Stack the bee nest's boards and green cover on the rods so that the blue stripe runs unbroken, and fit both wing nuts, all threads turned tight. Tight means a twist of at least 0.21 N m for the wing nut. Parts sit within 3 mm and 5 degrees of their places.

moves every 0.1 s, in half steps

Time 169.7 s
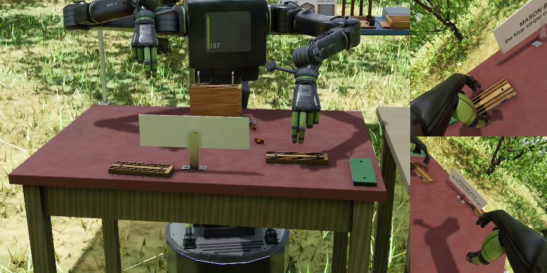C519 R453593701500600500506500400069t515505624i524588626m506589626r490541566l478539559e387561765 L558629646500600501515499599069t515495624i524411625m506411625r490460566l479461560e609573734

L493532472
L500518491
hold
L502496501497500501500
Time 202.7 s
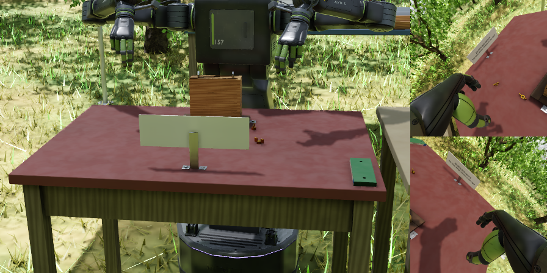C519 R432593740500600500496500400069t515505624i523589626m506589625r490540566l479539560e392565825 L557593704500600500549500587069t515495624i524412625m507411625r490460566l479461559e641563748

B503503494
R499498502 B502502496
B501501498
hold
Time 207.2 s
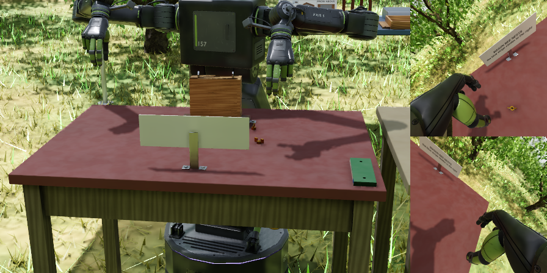C519 R408593744500600500482500402069t515505624i523589626m506589625r490540566l479539560e381565834 L545602674500600501513499599069t515495624i524412625m507411625r490460566l479461559e620566726

L545520462500464500500
L543520461501464498500
L543520461499464497500
L543520461498464499500
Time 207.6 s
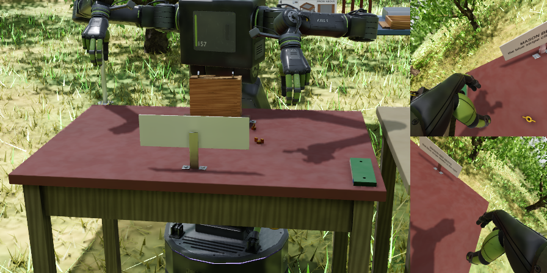C519 R408593744500600500482500402069t515505624i523589626m506589625r490540566l479539560e381565834 L555607665500600501486499599069t515495624i524412625m507411625r490460566l479461559e620568726

L543520463500464500500
L543520463500464500500e489498490
L543520461499464497500e488496488
L543518461499464497500
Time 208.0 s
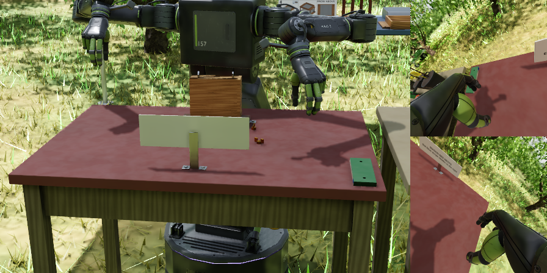C519 R408593744500600500482500402069t515505624i523589626m506589625r490540566l479539560e381565834 L564612656500600500459500591069t515495624i524412625m507411625r490460566l479461559e618568724

L543518463500464500500
L543520461500464500500
L543520461500464500500
L543520463500464500500
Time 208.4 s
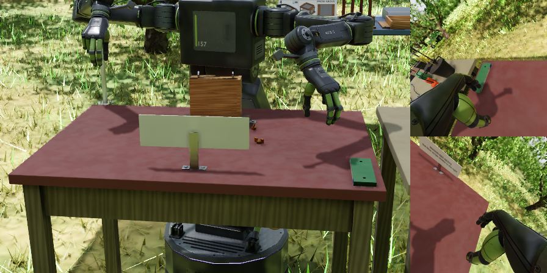C519 R408593744500600500482500402069t515505624i523589626m506589625r490540566l479539560e381565834 L574616647499600501435499576069t515495624i524412625m507411625r490460566l479461559e614569720

L543520463498464499500
L543518461499464497500
L543520461501464498500
L543520461500464500500
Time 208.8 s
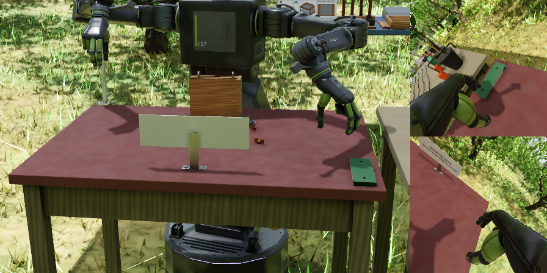C519 R408593743500600500482500402069t515505624i523589626m506589625r490540566l479539560e381565834 L583621638500600501417499556069t515495624i524412625m507411625r490460566l479461559e608571715

L545522462498462499500
L544524464498464499500e459506471
L542526465498466499500e451506467
L539528466498468499500
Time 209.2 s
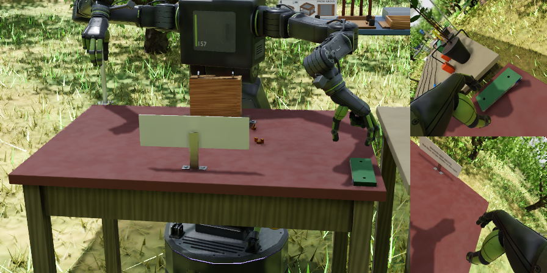C519 R408593743500600500482500402069t515505624i523589626m506589625r490540566l479539560e381565834 L593627629499600500405499531069t515495624i524412625m507411625r490460566l479461559e599572709

L527530477498476499500
L517526488498486499500
L509514495
L504504500500498500500
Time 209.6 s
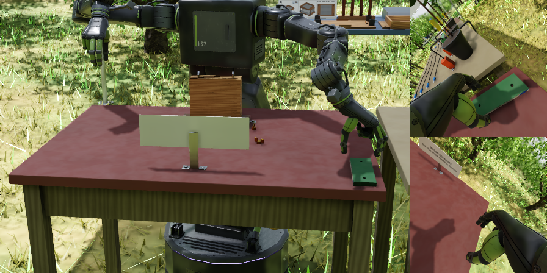C519 R408593743500600500482500402069t515505624i523589626m506589625r490540566l479539560e381565834 L597633625500600500402500519069t515495624i524412625m507411625r490460566l479461559e592575705

hold
hold
hold
hold
L503510504
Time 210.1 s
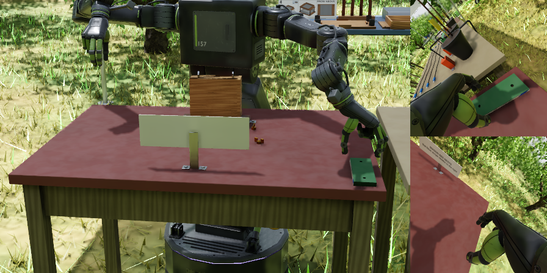C519 R408593743500600500482500402069t515505624i523589626m506589625r490540566l479539560e381565834 L597633625499600500402499519069t515495624i524412625m507411625r490460566l479461559e591575705

L507524504501502498500
L507532504
L503534504
L501528503
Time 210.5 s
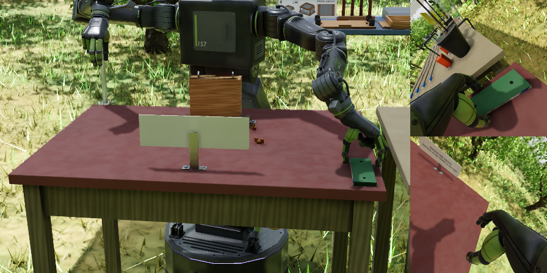C519 R408593743500600500482500402069t515505624i523589626m506589625r490540566l479539560e381565834 L598641626500600501402500519069t515495624i524412625m507411625r490460566l479461559e591579705

L501518503
L501508503
hold
hold
Lt500488500i500512500m500512500
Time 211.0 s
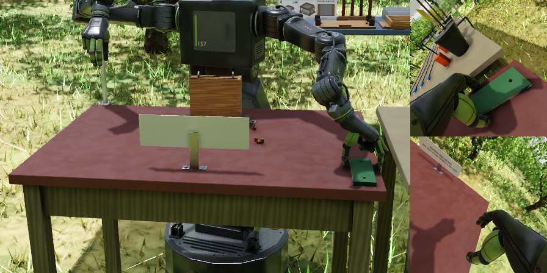C519 R408593744500600500482500402069t515505624i523589626m506589625r490540566l479539560e381565834 L598643626500600500402500520069t515495624i524412625m507411625r490460566l479461559e590580705

hold
Lt500498500i500501500m500501500
Lt501488498i499505499m500503499r500500498l500500499
Lt502474495i499512499m499509498r500500497l500500497
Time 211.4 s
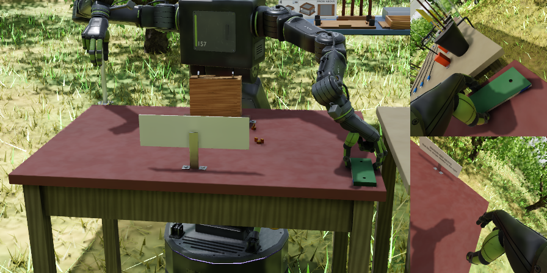C519 R408593743500600500482500402069t515505624i523589626m506589625r490540566l479539560e381565834 L598643626500600501402500519054t515487624i523418625m507418625r490460565l479461559e590580705

Lt503466492i499517498m499516497l501500497
L502486501m499515496r500500497
L500468500t503465490i499522496m500519495r500500497l501499498
L487450509497506501500t502466491l501499498
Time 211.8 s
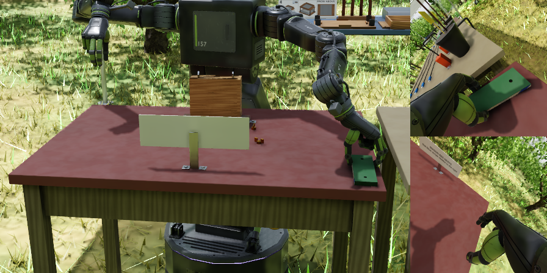C519 R408593743500600500482500402069t515505624i523589626m506589625r490540566l479539560e381565834 L598640625500600501402500519050t515485624i524420625m506420625r490460562l479460556e591579705

L464436523499514502500t502468492i498519497m500517497r500500497l500500498
L445438535500522500500t502471493i498517497m499515497l500500498e543470521
L426450546500532500500t502475495i498513498m499512498r500499497l500500498e541470520
L416462554500536500500t502480496i499511498m499510498l500499498
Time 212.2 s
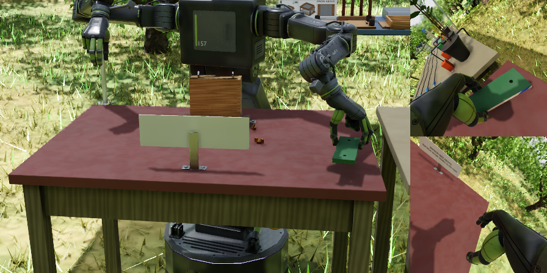C519 R408593744500600500482500402069t515505624i523589626m506589625r490540566l479539560e381565834 L587628632500600499406500535050t515485624i523420625m506420625r490460559l479460553e601572710

L413468555502536501500t501483497i499510499m500508498r500499498
L412470553502536501500t501484498i500509499m500507499r500499498l500499499
L412472553500538500500t501482498i500510499m500508499l500499499
L412472553500538500500t502477496i499512498m500510498r500498499
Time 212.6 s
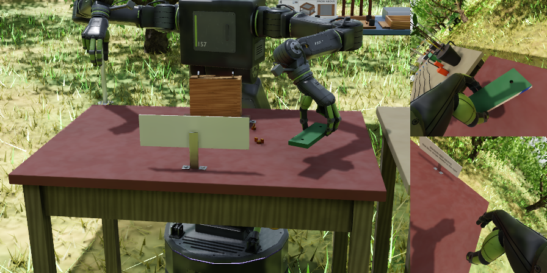C519 R408593743500600500482500402069t515505624i523589626m506589625r490540566l479539560e381565834 L568622644500600499420501560051t515486624i524420625m507420625r490459556l478459551e605571712

L412472553502536501500t502474495i499514498m499512497e495490496
L411472554502536501500t502473494e489484495
L411472554502538501500
L414472554502538501500
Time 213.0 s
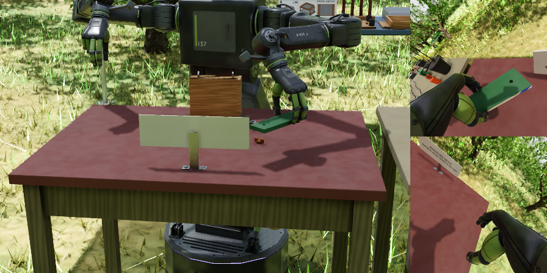C519 R408593744500600500482500402069t515505624i523589626m506589625r490540566l479539560e381565834 L548616656501600500440501580050t515486624i524421625m506420625r490457556l478458551e603568711

L415472552502536501500
L415472552499536502500t502474495
L415472552499536502500e469486482
L415472552502536501500t502476495i499513498e459482480
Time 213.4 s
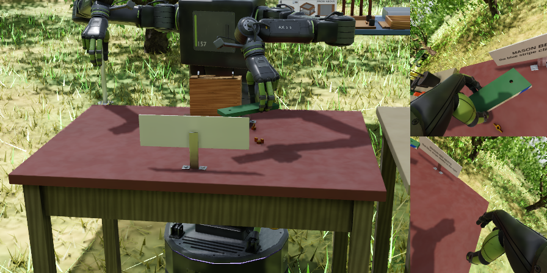C519 R408593743500600500482500402069t515505624i523589626m506589625r490540566l479539560e381565834 L529611667500600499464501593050t515486624i524421625m506420625r490457556l478458551e596566707

L414472554502536501500t502477496m500510498e459484480
L414472554500538500500e450484480
L416470553499536502500t502478496i499512498
L416472553501536503500
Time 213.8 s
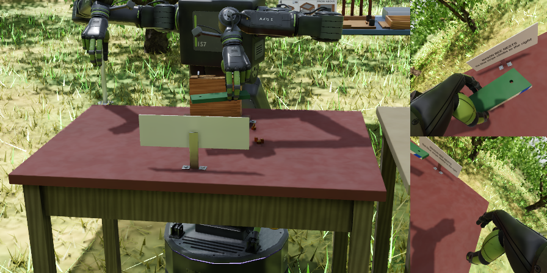C519 R408593744500600500482500402069t515505624i523589626m506589625r490540566l479539560e381565834 L510605679501600500491500600051t515486624i524421625m506420625r490457556l478458551e586563703

L415470552501536503500
L415472552500536500500t502477496
L416472553500536500500e436480489
L417472551499536502500t502476496i499513499m500511498e439480493
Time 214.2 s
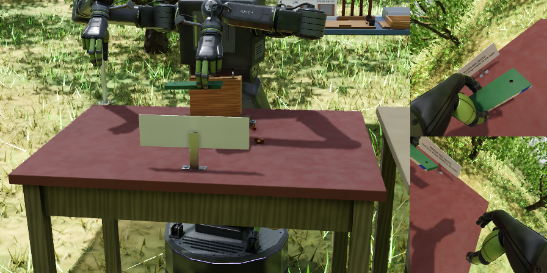C519 R408593744500600500482500402069t515505624i523589626m506589625r490540566l479539560e381565834 L491599690501600500519500598051t515486624i524421625m506420625r490457556l478458551e571559700

L423472549501534503500i499513498e442482496
L435478542501530503500t502475495
L455484529499522502500
L474488516500512500500t502476496
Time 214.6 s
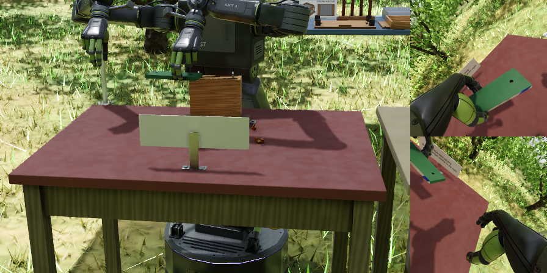C519 R408593744500600500482500402069t515505624i523589626m506589625r490540566l479539560e381565834 L476595699501600499540500592050t515486624i524421625m507420625r490457556l478458551e560556699

hold
L502496501501500503500
L504498500
hold
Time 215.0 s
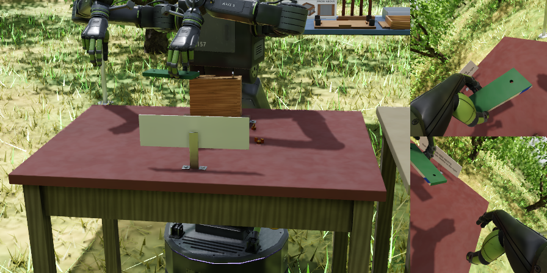C519 R408593744500600500482500402069t515505624i523589626m506589625r490540566l479539560e381565834 L475594700500600500542500591051t515486624i524421625m507421625r490457556l478458551e559556699

hold
hold
L504498500
hold
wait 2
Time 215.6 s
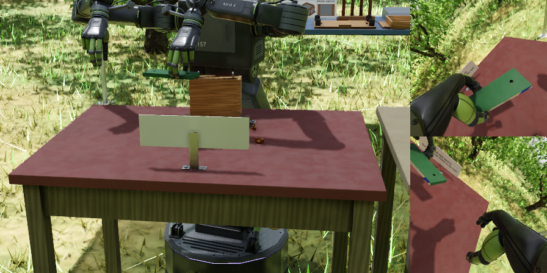C519 R408593744500600500482500402069t515505624i523589626m506589625r490540566l479539560e381565834 L475594700500600500542500591051t515486625i524421625m507421625r490457556l478458551e560556699

B496500504
B485498516
B469496531
B456494544
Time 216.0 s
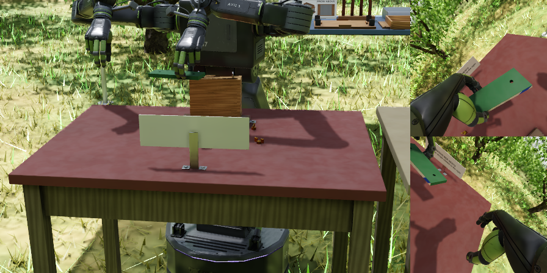C519 R412594743500600501487501401069t515505624i523589626m506589625r490540566l479539560e382565834 L481595703500600501537499593051t515486625i524421625m507421625r490457556l478458551e567556708

B448492552
B447492553
B453493548
B466495536
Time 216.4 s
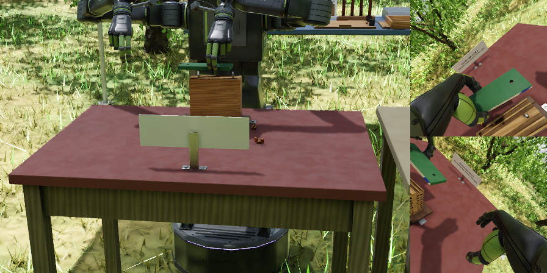C519 R430592754500600499502499400069t515505624i523589626m506589625r490540566l479539560e385565835 L504593724500600499523501597051t515486625i524421625m507421625r490457556l478458551e587556739

L497506488 B480497521
hold
hold
hold
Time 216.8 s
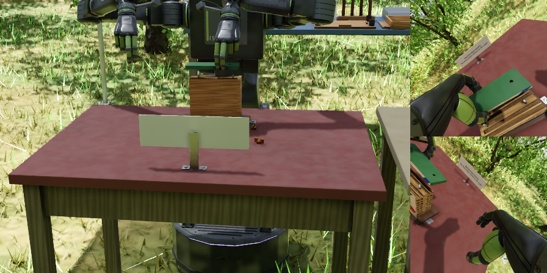C519 R433593754500600500506500400069t515505624i523589626m506589625r490540566l479539560e385565835 L508594727500600500519500598051t515486625i524421625m507421625r490457556l478458551e591557747

hold
hold
hold
hold
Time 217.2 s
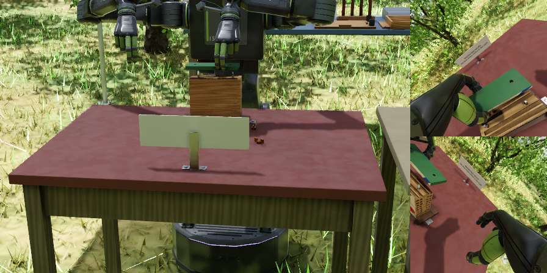C519 R433593754500600500506500400069t515505624i523589626m506589625r490540566l479539560e385565835 L508594727500600500519500598051t515486625i524421625m507421625r490457556l478458551e591556747

hold
hold
hold
L506498519
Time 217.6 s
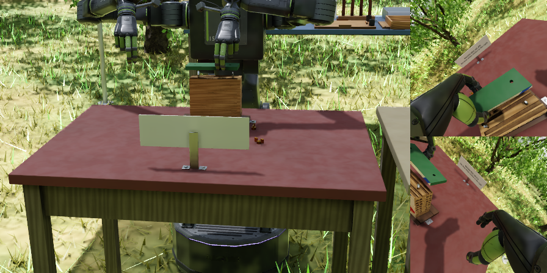C519 R433593754500600500506500400069t515505624i523589626m506589625r490540566l479539560e385565835 L508594727500600500519500598051t515486625i524421625m507421625r490457556l478458551e591556747

L511500537499498502500
L516502545501496503500
L516504545502496501500
L511512532502496501500
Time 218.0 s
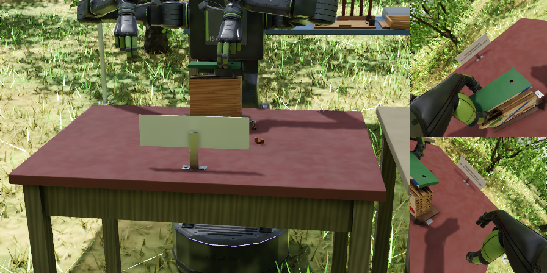C519 R433593754500600500506500400069t515505624i523589626m506589625r490540566l479539560e385565835 L511595736499600500517500599051t515486625i524421625m507421625r490457556l478458551e592557747

L505520518
L503520508
L503516504
L504514502
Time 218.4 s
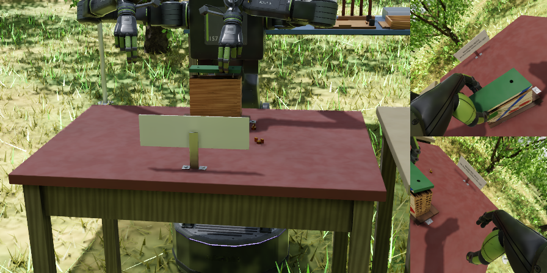C519 R433593754500600500506500400069t515505624i523589626m506589625r490540566l479539560e385565835 L511600738498600501516499599051t515486625i524421625m507421625r490457556l478458551e592559747

L504512502
hold
L502500501
hold
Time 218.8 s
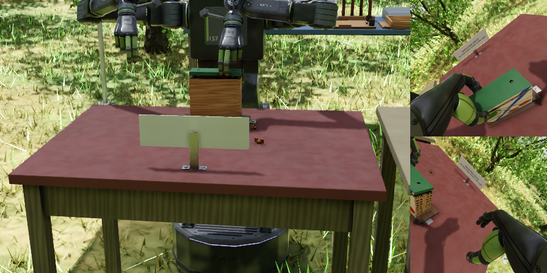C519 R433593754500600500506500400069t515505624i523589626m506589625r490540566l479539560e385565835 L511602738498600501516499599051t515486625i524421625m507421625r490457556l478458551e592560747

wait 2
L501498503
L501504503
L502510501
L502508501
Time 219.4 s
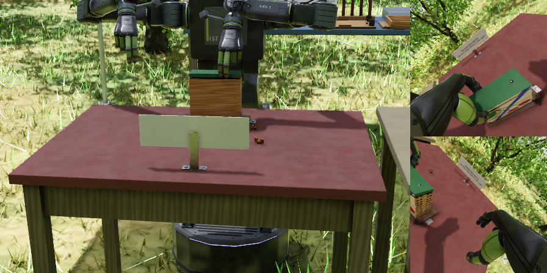C519 R433593754500600500506500400069t515505624i523589626m506589625r490540566l479539560e385565835 L511603738498600501516499599051t515486625i524421625m507421625r490457556l478458551e592561746

hold
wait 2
L504502502
L504506502
L504506502
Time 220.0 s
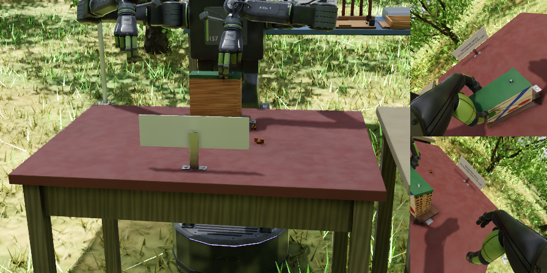C519 R433593754500600500506500400069t515505624i523589626m506589625r490540566l479539560e385565835 L511604738498600501516499599051t515486625i524421625m507421625r490457556l478458551e592562746

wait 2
Lt502482497i499509499m499508498
Lt501494500i500503500m500503500
Lt500501500i500499500m500499500
L503498504t500503500i500497500m500497500
Lt500504500i500495500m500495500
